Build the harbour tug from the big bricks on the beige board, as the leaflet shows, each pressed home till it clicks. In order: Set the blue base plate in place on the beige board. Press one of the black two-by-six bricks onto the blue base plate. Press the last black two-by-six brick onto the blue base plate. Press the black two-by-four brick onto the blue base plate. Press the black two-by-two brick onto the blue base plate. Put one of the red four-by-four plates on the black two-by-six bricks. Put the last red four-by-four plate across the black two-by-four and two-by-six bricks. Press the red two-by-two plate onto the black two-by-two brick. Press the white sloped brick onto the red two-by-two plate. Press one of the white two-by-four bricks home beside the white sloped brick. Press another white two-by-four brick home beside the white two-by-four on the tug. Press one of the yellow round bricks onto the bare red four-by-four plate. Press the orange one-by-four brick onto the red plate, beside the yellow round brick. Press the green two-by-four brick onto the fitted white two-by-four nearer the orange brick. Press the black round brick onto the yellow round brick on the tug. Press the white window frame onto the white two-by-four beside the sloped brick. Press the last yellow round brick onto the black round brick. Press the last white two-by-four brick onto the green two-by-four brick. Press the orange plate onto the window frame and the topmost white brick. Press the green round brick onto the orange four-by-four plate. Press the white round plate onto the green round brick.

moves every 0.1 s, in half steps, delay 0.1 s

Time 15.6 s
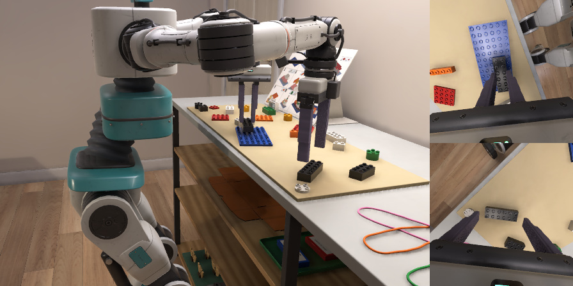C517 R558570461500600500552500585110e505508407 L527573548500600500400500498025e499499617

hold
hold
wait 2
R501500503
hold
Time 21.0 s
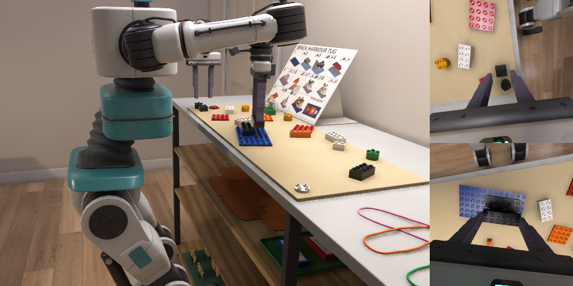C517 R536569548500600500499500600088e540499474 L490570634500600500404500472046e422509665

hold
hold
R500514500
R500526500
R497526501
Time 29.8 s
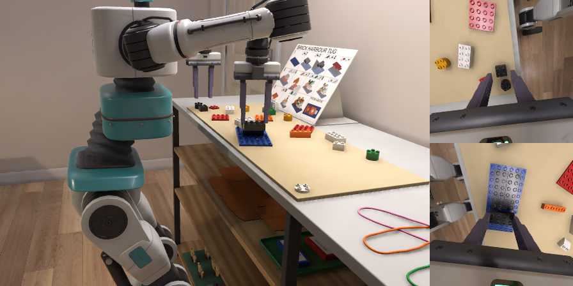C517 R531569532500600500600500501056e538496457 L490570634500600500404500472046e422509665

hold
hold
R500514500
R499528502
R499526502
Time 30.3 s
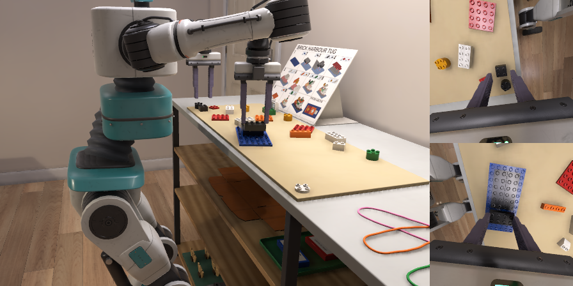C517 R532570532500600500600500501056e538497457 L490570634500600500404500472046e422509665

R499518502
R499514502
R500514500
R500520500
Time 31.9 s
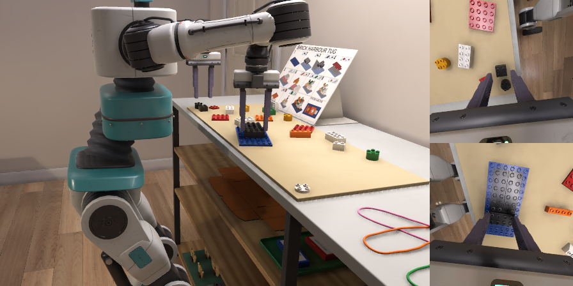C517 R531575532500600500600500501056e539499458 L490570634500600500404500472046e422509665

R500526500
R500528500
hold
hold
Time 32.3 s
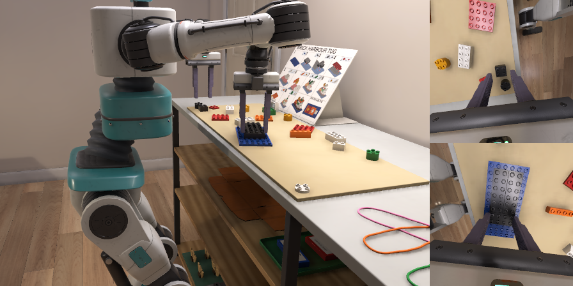C517 R531577532501600500600499501057e539499458 L490570634500600500404500472046e422509665

R499512497 L502522501
R499502497 L504542502
R498500499 L502538501
R498500499499500502513 L500524500500500500468
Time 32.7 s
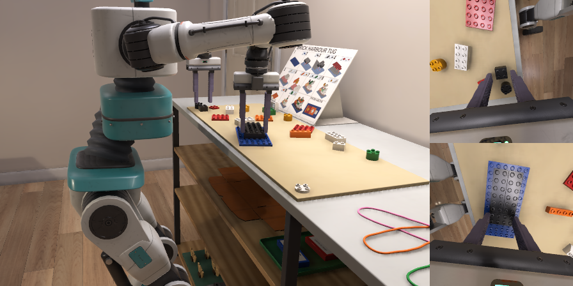C517 R531577532500600500600500501056e539499458 L490576635500600500404500472046e422510665

L500512500
R500500500
R500500500500500500500
hold
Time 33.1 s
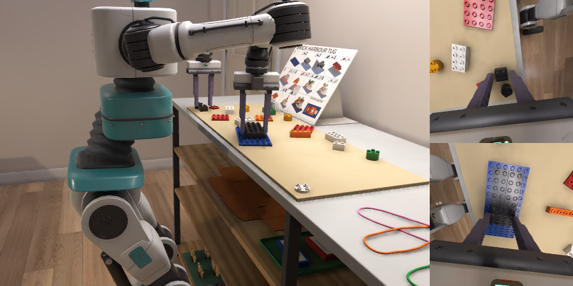C517 R531577532500600500600500501067e539500458 L490578634500600500404500472034e422510665

hold
R503496499 L502498496
R509474500500502500500 L506482481500502500500
R524450500500504500508 L515464461500504500500
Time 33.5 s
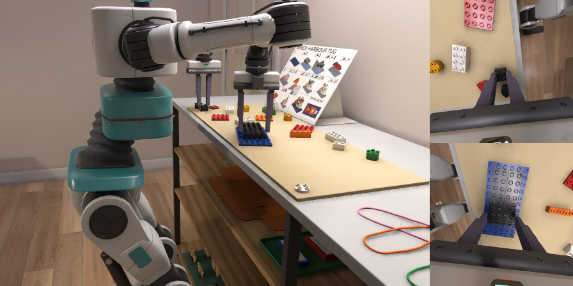C517 R531576532500600500600500501069e539499458 L491578634500600500404500472025e422510665

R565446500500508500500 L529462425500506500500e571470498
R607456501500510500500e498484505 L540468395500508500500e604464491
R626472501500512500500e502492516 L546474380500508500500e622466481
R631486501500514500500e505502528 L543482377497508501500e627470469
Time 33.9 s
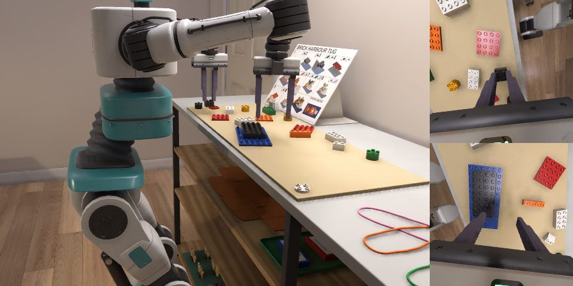C517 R549565533500600500600500494077e538496458 L498569615500600501403500477025e437505665

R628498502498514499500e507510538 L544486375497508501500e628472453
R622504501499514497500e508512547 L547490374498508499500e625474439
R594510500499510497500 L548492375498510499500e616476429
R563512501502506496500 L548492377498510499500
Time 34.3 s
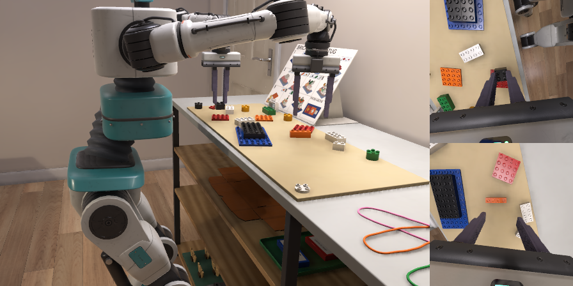C517 R576564533499600500599501483077e539497466 L508567588500600501401500484025e466498654

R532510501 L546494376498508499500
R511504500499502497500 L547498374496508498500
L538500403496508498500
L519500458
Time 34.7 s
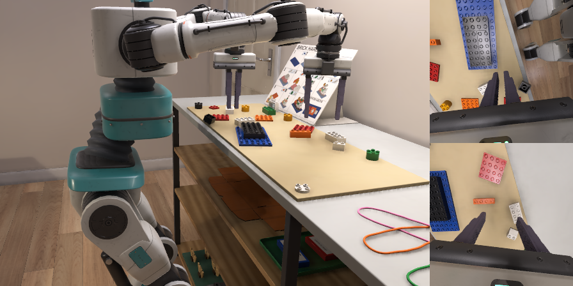C517 R581566533499600500598501481077e540499470 L516565564499600501401499489014e489495633

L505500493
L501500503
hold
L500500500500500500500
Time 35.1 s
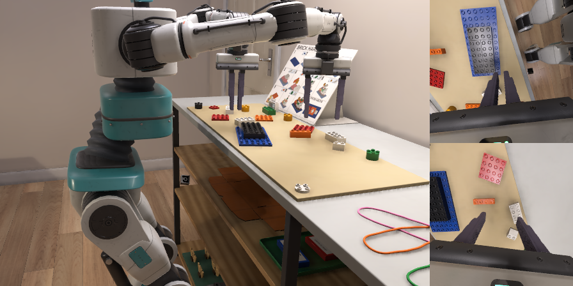C517 R581566533500600500598500481077e540499470 L518565558500600500400500491014e492496629

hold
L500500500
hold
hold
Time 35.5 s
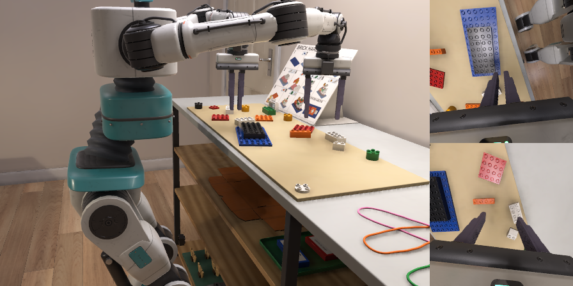C517 R581566533500600500598500481077e540499470 L518565558500600500400500491014e492496629

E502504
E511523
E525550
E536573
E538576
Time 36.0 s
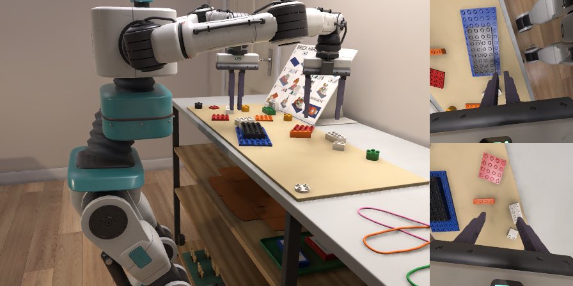C517 R581566533500600500598500481077e540499470 L518565558500600500400500491014e492496629

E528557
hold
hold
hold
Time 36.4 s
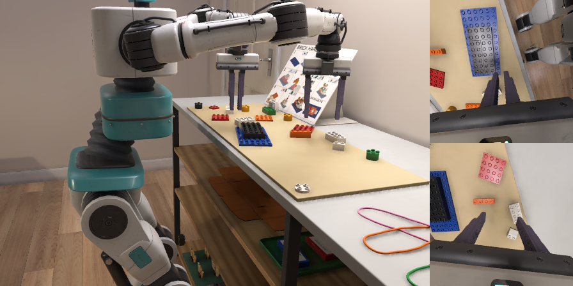C517 R581566533500600500598500481077e540499470 L519565558500600500400500491014e492496629

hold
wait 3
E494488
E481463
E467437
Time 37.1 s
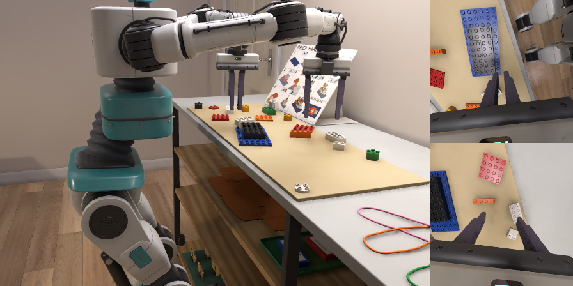C517 R581566533500600500598500481077e540499470 L519565558500600500400500491014e492496629

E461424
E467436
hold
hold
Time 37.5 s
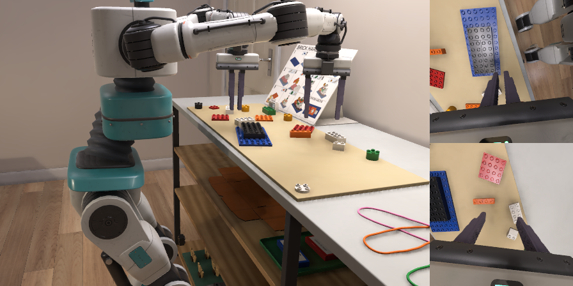C517 R581566533500600500598500481077e540499470 L518565558500600500400500491014e492496629

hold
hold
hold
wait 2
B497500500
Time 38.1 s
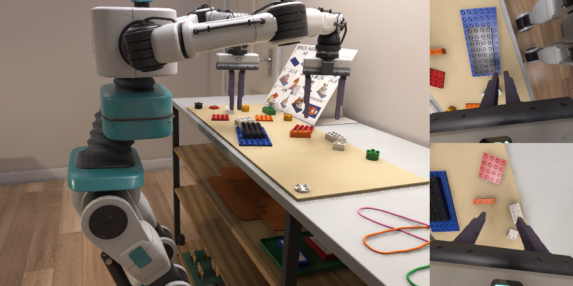C517 R581566533500600500598500481077e540499470 L519565558500600500400500491014e492496629

B488500500
B474500499
B460500499
B449500499
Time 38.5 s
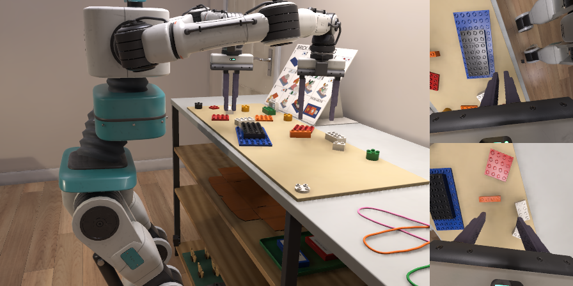C517 R577566531500600499598500481077e535499469 L514566557499600500400499491014e487496627

B443500499
B441500499
B443500499
B449500499
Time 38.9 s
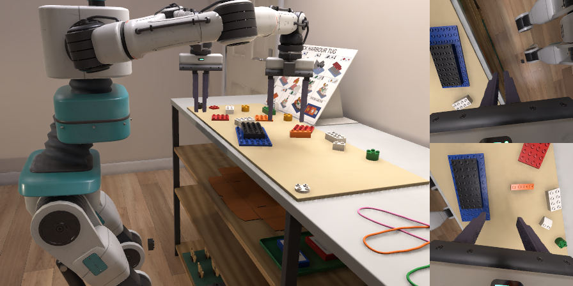C517 R553566524500600500598500481077e511499461 L490565549500600500400500492014e464496620

B458500499
B470500499
B484500500
hold
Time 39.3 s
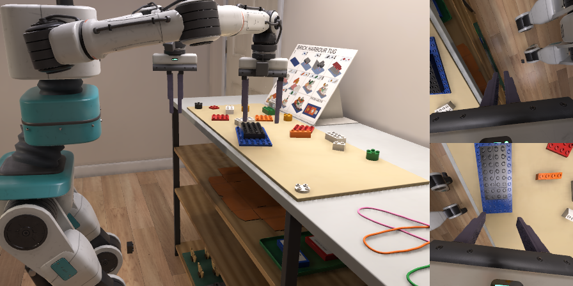C517 R533565517500600500598500481077e493499455 L471565543500600500400500492014e446496614

hold
hold
hold
hold
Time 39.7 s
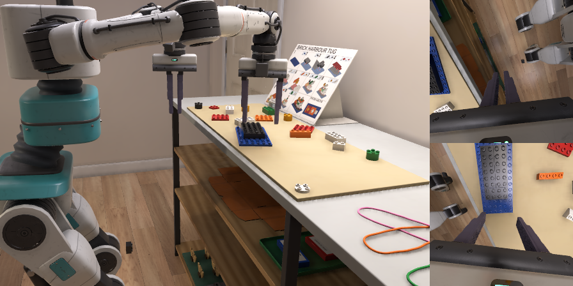C517 R534566517500600500598500481077e492499455 L471565543500600500400500492014e445496614

hold
hold
L491516511500512500500
L479534524499528502540
L469554537498544504500
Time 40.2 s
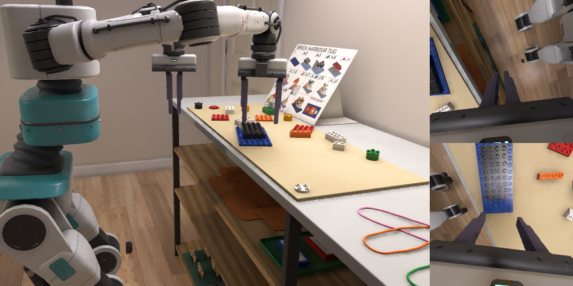C517 R534566517500600500598500481077e492499455 L471566544500600500400500493014e445496615

L461570544498554504500
L456580546497560503500
L453586543496562505500e466544542
L453592538495562507500
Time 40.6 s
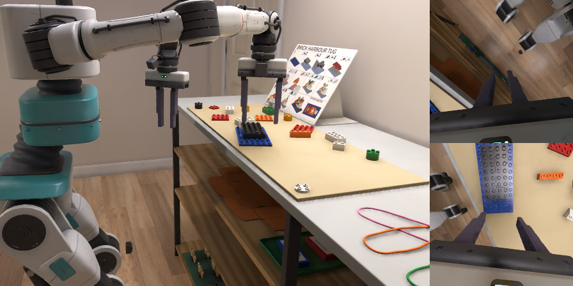C517 R534566517500600500598500481077e492499455 L462581553497600499406498534041e439506625

L453594534495560507500
L452594529494560508500
L451594527493560510500e478546516
L451596522491560511500e480544511
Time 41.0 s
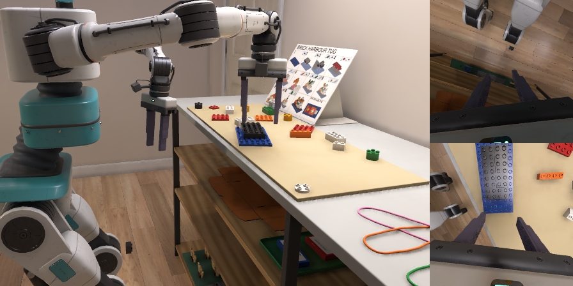C517 R534566517500600500598500481077e492500455 L451602561490600497432495573054e433517631

L450600520489558510500e485544504
L454606515489548510500e490550498
L462606512490538513500e496552489
L469608506492524514500e502556479
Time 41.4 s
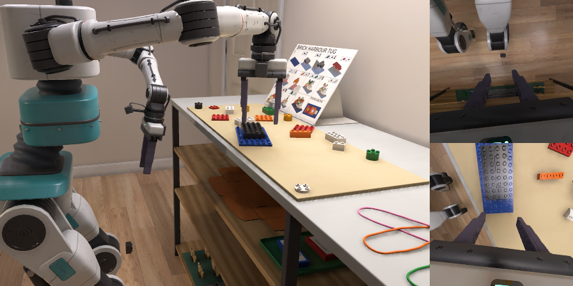C517 R534566517500600500598500481077e492499455 L441625565480598496468498595054e429528632

L476610500494512513500
L481612498496504514500
L485612500496500514500
L487612499496500514500
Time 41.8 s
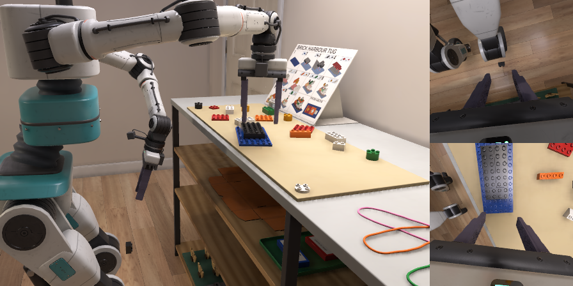C517 R534566517500600500598500481077e492499455 L435646566470595494480499598054e430542625

L488610497496500514500
L492604499497500512500
L496596500498498510500
L497574501499498508500
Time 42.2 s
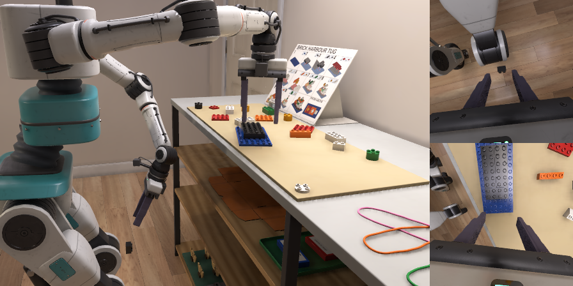C517 R534566517500600500598500481077e492499455 L432674565457590491480500598054e429558613

L499552502499500506500
L503526503
hold
hold
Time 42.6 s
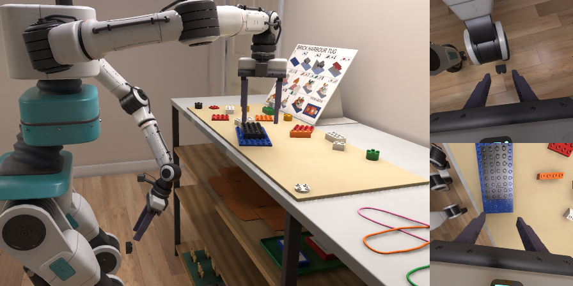C517 R534566517500600500598500481077e492499455 L431686565452587490480500598054e427568601

L502500501
L500504500
L490520498e499508487
L480538496
